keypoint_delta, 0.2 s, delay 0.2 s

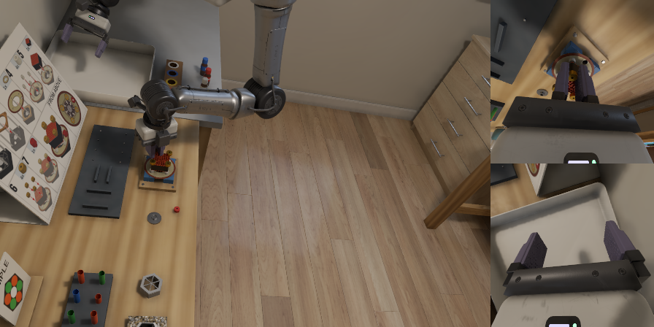R -345 729 1085, -24 68 -69, -97 -19 15, 94. L -65 779 744, 1 100 0, 83 0 56, 14. Base. Camera 1657, 17 71 68, 97 -23 0

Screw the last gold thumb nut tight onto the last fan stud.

R500500500 L500499499498501469501500531 B500500500
